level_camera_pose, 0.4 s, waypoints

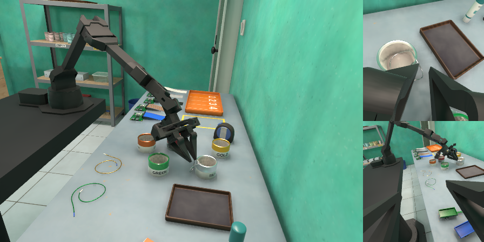R -303 186 158, 24 29 93, 97 -9 -22, 66. L 50 348 541, 47 71 -53, -75 0 -66, 16. Camera 407, 3 40 91, 100 -7 0
R424546289524529593597491478066 L513587385547571447425500434016

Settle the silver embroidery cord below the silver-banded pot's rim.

R424547289524529593597491478066 L513591385545573448425500434010
